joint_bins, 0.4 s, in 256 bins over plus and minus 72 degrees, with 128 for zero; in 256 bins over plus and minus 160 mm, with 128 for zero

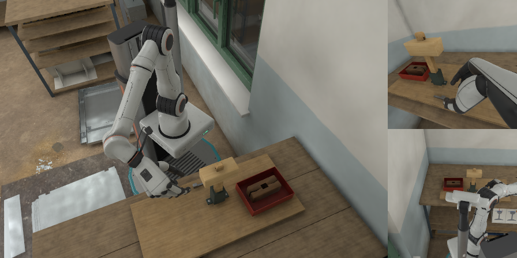R joints 68 -2 125 37 81 -82, 407 -241 105, 28 61 -74, 91 -41 1, 29, tips 21 30 177, 22 99 178, 9 62 105, -14 57 94, -30 56 84. Torso joints 325. Camera 812 -535 1031, -47 42 -78, 71 70 -4

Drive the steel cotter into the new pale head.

128 130 130 130 126 125 50 128 129 128 128 129 128 127 128 128 128 128 128 128 128 128 128
